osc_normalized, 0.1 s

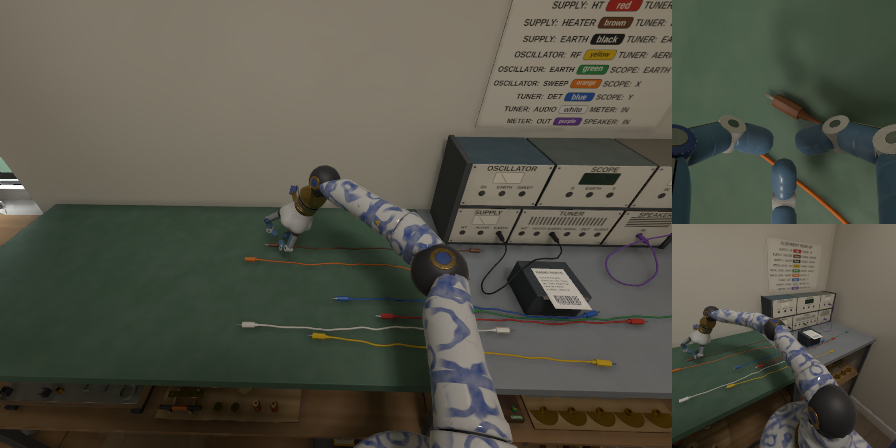R 665 327 44, 12 54 -83, -17 -82 -55, 18, tips 0 -17 133, 15 9 133, -15 9 133. Base. Head 1 39. Camera 27 154 619, 78 1 -63, 2 -100 0

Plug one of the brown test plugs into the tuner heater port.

[0.000, 0.005, -0.016, 0.004, -0.005, 0.026, 0.74, 0.000, 0.000, 0.000, 0.000, 0.000, 0.000, 0.000, 0.000, 0.000, 0.000, 0.000, 0.000, 0.000, 0.000]
